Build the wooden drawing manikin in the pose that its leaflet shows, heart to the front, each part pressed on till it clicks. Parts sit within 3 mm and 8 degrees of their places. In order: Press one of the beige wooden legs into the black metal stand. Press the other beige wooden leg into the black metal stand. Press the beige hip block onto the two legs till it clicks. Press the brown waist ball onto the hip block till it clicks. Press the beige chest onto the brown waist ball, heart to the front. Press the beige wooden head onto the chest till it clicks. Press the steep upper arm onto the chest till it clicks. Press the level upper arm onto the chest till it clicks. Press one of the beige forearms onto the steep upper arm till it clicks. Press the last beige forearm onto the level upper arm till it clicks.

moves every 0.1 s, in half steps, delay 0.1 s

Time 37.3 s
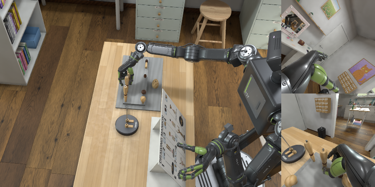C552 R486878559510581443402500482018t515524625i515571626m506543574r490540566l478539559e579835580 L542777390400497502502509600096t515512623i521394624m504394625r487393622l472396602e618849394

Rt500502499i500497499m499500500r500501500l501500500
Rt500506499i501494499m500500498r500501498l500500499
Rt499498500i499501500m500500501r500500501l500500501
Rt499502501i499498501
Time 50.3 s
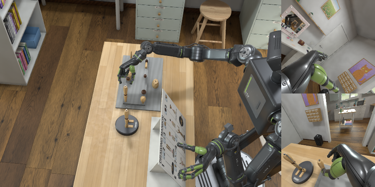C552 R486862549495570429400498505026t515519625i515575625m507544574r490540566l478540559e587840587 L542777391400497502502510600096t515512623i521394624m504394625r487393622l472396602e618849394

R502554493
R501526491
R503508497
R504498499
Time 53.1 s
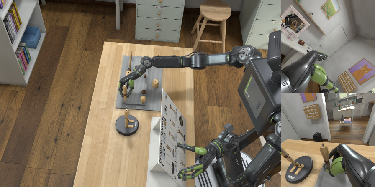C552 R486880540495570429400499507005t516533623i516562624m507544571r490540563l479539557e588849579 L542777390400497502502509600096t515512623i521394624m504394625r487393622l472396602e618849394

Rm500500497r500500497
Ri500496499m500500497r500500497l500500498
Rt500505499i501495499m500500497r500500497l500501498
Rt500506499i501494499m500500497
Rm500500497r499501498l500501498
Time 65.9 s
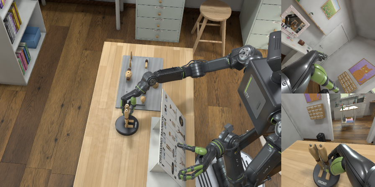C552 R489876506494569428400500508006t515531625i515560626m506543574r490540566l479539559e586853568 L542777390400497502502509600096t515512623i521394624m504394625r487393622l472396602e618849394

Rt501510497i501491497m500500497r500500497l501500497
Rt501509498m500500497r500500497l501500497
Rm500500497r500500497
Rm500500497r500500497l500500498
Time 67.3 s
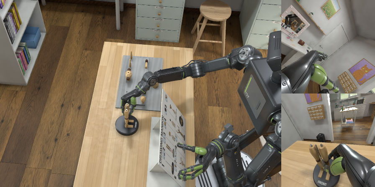C552 R489875506493570429400498508006t515532624i516560625m507545563r490542556l478541551e587853569 L542777390400497502502509600096t515512623i521394624m504394625r487393622l472396602e618849394

R502498499t503525491i504476490r500501501
R502500499t504530487i506471486r500501500
R502504499l500501500
R503508501t502522490i502481490m500500499l500501499
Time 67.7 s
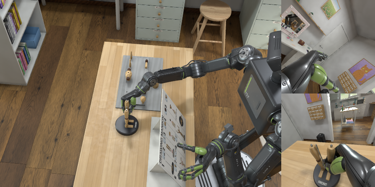C552 R489875505493570429400498508000t516541622i518550622m507545564r490543557l478541552e587853568 L542777390400497502502509600096t515512623i521394624m504394625r487393622l472396602e618849394

R503512503i503484492
R502514506r500501499
R502516506t502522489i503483491
R502516506i504482490
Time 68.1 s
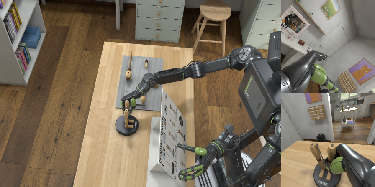C552 R489877505493569428400498508000t517542622i518548622m507545563r490543556l478542551e587854568 L542777390400497502501509600096t515512623i521394624m504394625r487393622l472396602e618849394

R502516506
R502514508
R502514508i504481490
R504516507
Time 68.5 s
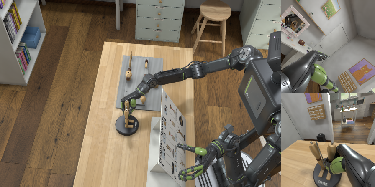C552 R489878504493569428400497508000t518542622i517549623m507545562r490543556l478542551e587854567 L542777390400497502502509600096t515512623i521394624m504394625r487393622l472396602e618849394

R504516507t500522489
R502516508i504479489
R502514508t500523489
R502512508
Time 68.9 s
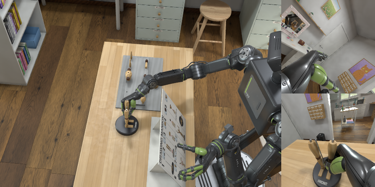C552 R489880504493570429400498508000t519542622i517551624m507545563r490543556l478542551e587854567 L542777390400497502502509600096t515512623i521394624m504394625r487393622l472396602e618849394

R502510508i504477488
R502512508
R502512508
Rt501524488
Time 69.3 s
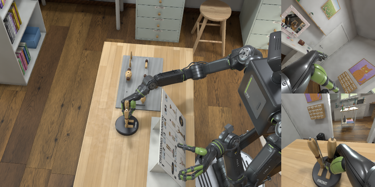C552 R489881504493570429400498508000t518542622i517551624m507545563r490543556l478542551e587855566 L542777390400497502502509600096t515512623i521394624m504394625r487393622l472396602e618849394

R502504508
R502500508t501525488
R502498508
R503496510
hold
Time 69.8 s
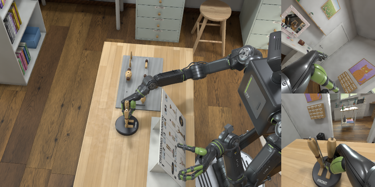C552 R489881504493570429400498508000t519542622i517551624m507545563r490543556l478542551e587855566 L542777390400497502502509600096t515512623i521394624m504394625r487393622l472396602e618849394

hold
R503498501
Rt502525487
hold
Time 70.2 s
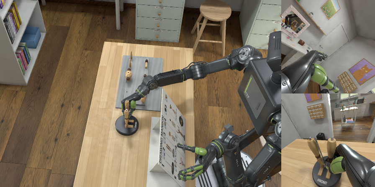C552 R489881504493570429400498508000t518542622i517551624m507545563r490543556l478542551e587855567 L542777390400497502502509600096t515512623i521394624m504394625r487393622l472396602e618849394

Ri504477488
R503498501
hold
Ri504478488
Rt503524487
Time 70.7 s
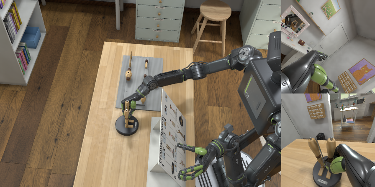C552 R489881504493570429400498508000t518542622i517551624m507545563r490543556l478542551e587855566 L542777390400497502502509600096t515512623i521394624m504394625r487393622l472396602e618849394

Ri504479489
R503498501t503523487
Ri504480489
Rt503522487i504481490
Rt503521487i504482490
Rt502511493i503491496
Rt500497499i500503501
Rt500492500i499507502
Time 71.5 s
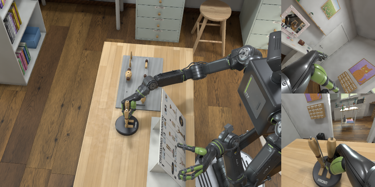C552 R489882504493570429400498508000t519543620i517551624m507545563r490543556l478542551e588855566 L542777390400497502502509600096t515512623i521394624m504394625r487393622l472396602e618849394

Rt499491500i498509502
Rt498489501i498513501m500500502r500499501l500499501
Rt497482502i498521501m500498504r500500503l500500503
Rt497484503i498518501m500499507r500499504l501499504
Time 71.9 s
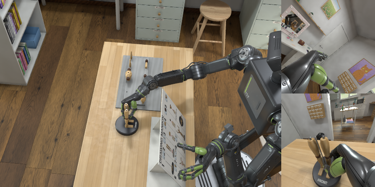C552 R489881504493570429400498508005t519533620i516561626m507545563r490543556l478542551e588855566 L542777390400497502502509600096t515512623i521394624m504394625r487393622l472396602e618849394

Rm500500506r500496505l501498505
Ri500503500m499500506r500498506l501499503
Rt499499501i500499500m499500504
Rm500500503r500501503l500500502
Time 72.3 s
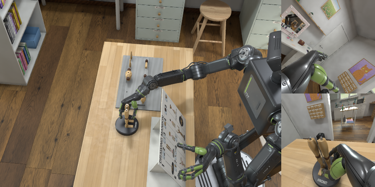C552 R489882504493570429400498508029t516517623i515579627m507543571r490540562l478540557e588855566 L542777390400497502502509600096t515512623i521394624m504394625r487393622l472396602e618849394

Rt499501500i500498499r500500502
Rt500501500
hold
Rl501499501
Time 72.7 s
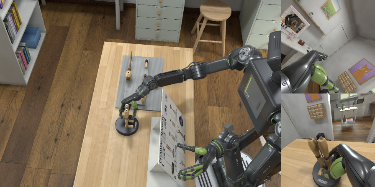C552 R489881504493570429400498508028t515517624i515576626m506543574r490540566l478540558e588855566 L542777390400497502502509600096t515512623i521394624m504394625r487393622l472396602e618849394

Ri500499500
hold
Rt500501501
R502492506i500499500
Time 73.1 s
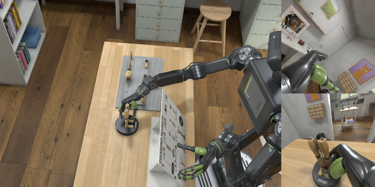C552 R489882504493570429400498508027t515518624i515576626m507543574r490540566l479539559e588855566 L542777390400497502502509600096t515512623i521394624m504394625r487393622l472396602e618849394

R502476520t500501500
R502462535
R502452541499502498500
R503450537
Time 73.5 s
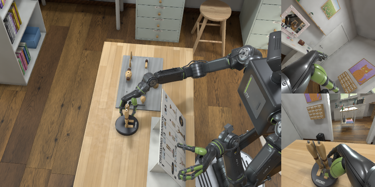C552 R489877508493570429400498508026t515519624i515575626m507543574r490540566l479539559e588854570 L542777390400497502502509600096t515512623i521394624m504394625r487393622l472396602e618849394

R504456528499500498500
R504468520
hold
R501494502
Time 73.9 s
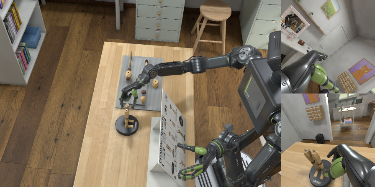C552 R490869514493570429400500509026t515519624i515575626m507543574r490540566l479539559e587851574 L542777390400497502502509600096t515512623i521394624m504394625r487393622l472396602e618849394

hold
hold
R502514480t500504500i500494500
R501530462502498499500
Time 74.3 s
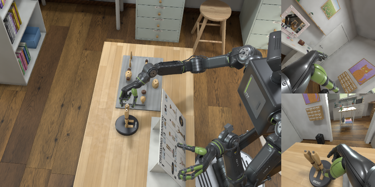C552 R489868515493570429400500509026t515519624i515575626m507543574r490540566l479539559e587851574 L541777390400497502502509600096t515512623i521394624m504394625r487393622l472396602e618849394

R500534458t500504500i500494500
R498526467t500504500i500496500
R503516482t500504500
Rt500501500i500497499
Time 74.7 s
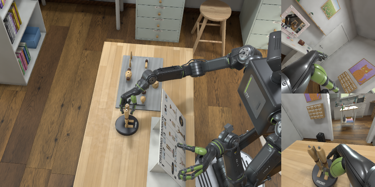C552 R489875507495570429400500508018t515523624i515568626m507543574r490540566l479539559e586853569 L541777390400497502502509600096t515512623i521394624m504394625r487393622l472396602e618849394

Rt500506499i501493498m500500499r500500499l500500499
Rt500501500i500501500m499500500r500499500l500500501
Rt500504500i500498501r500500501l500500501
R501498497m500500501r500500501
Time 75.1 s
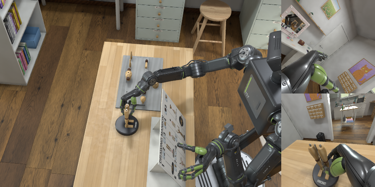C552 R489876506494570429400500508011t516528624i516564625m506543573r490540566l479539559e586853568 L542777390400497502502509600096t515512623i521394624m504394625r487393622l472396602e618849394

Rt500504500i500495500
Rt499504500i500494500
Rt499504500i500494500
Rt500501500i500497499r500500499
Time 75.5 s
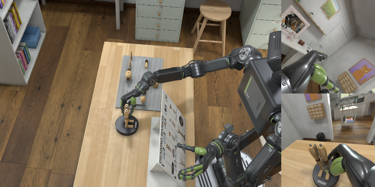C552 R489876506494570429400500508007t515531624i515561626m506543574r490540567l479539560e586853568 L542777390400497502502509600096t515512623i521394624m504394625r487393622l472396602e618849394

Rt501506498i501494497m500500498r500500498l500500498
Rt501509497i501492497m500500497r500500497l501500497
Rm500500497r500500497
Rt501509498i501492498m500500497r500500497l501501497
